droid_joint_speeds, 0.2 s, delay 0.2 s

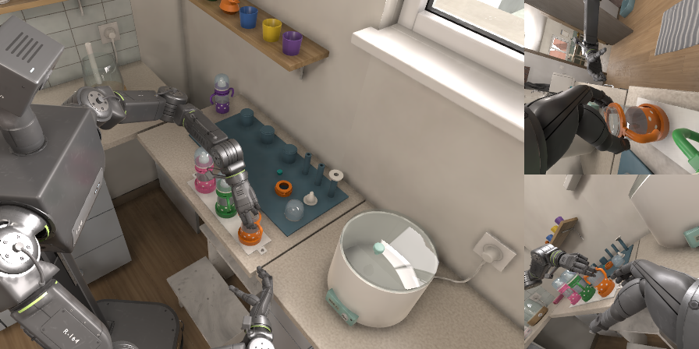R joints 40 25 -49 57 134 -72 -17, 498 -47 91, -64 76 -13, 76 65 0, 76, tips 13 -5 105, 18 83 105, 3 84 105, -10 84 102, -24 84 88. L joints 41 54 -56 115 63 -50 -36, 495 151 102, 40 7 -91, -19 98 -1, 56, tips 13 -4 104, 20 -71 106, 6 -73 105, -9 -36 47, -18 -35 43. Torso joints 823. Base. Camera 516 -572 1028, 0 70 -72, 100 5 5

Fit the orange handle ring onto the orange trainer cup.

[0.00, 0.00, 0.00, 0.00, 0.00, 0.00, 0.00, 0.05, 0.000, 0.000, 0.000, 0.000, 0.000, 0.000, 0.000, 0.000, 0.000, 0.000, 0.000, 0.000, 0.000, 0.000, 0.000, 0.00, 0.00, 0.00, 0.00, 0.00, 0.00, 0.00, 0.16, -0.001, 0.026, 0.000, -0.002, -0.035, 0.000, 0.000, -0.033, 0.000, 0.001, 0.006, 0.013, 0.001, 0.005, 0.008, 0.000, 0.000, 0.000, 0.00]
